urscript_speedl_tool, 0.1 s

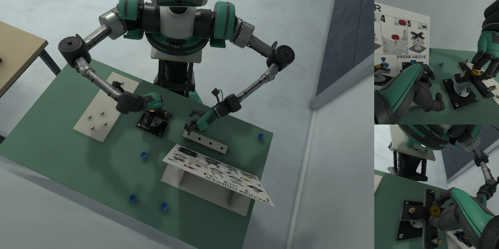R -94 852 421, 0 100 0, 76 0 65, 30, tips 15 25 124, 24 70 125, 7 70 125, -10 40 64, -21 39 58. L 65 879 376, -71 64 29, 38 0 93, 24, tips 16 -20 107, 17 -74 107, 7 -44 74, -9 -40 66, -21 -39 59. Base. Camera 1004, 7 92 37, 100 -8 0

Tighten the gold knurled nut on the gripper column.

speedl(in_tool([-0.005, 0.000, 0.003, 0.00, -0.07, 2.02]), a=5) # right
rq_move(216) # right
set_thumb([0.001, 0.015, -0.002]) # right
set_index([0.000, 0.000, 0.000]) # right
set_middle([0.000, 0.000, 0.000]) # right
set_ring([0.000, 0.001, -0.017]) # right
set_little([0.000, 0.005, -0.013]) # right
speedl(in_tool([0.000, 0.000, 0.000, 0.00, 0.00, 0.00]), a=5) # left
rq_move(191) # left
set_thumb([0.000, 0.000, 0.000]) # left
set_index([0.000, 0.000, 0.000]) # left
set_middle([0.000, 0.000, 0.000]) # left
set_ring([0.000, 0.000, 0.000]) # left
set_little([0.000, 0.000, 0.000]) # left
set_base([0.000, 0.000, 0.00])
